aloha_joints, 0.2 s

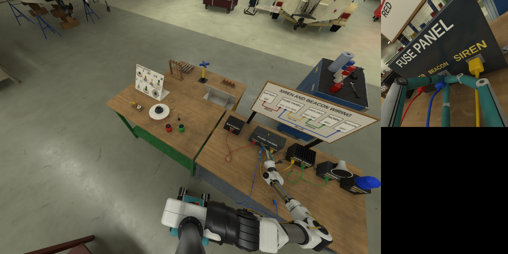R joints 10 72 -47 92 99 22 133, 629 -531 49, 96 11 -25, -20 -35 -92, 6, tips 0 -11 198, 5 3 197, -7 9 199. Torso joints 512. Base. Camera 40 4 1124, 52 13 -84, 22 -97 -1
[0.182, 1.249, -0.827, 1.598, 1.729, 0.383, 2.329, 0.03, 0.000, -0.011, 0.198, 0.005, 0.003, 0.197, -0.007, 0.009, 0.199, 0.512, 0.000, 0.000, 0.000]

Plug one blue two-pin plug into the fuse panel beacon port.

[0.199, 1.222, -0.829, 1.562, 1.671, 0.365, 2.374, 0.10, 0.000, 0.008, 0.191, -0.014, -0.008, 0.188, 0.017, -0.010, 0.187, 0.512, 0.000, 0.000, 0.000]
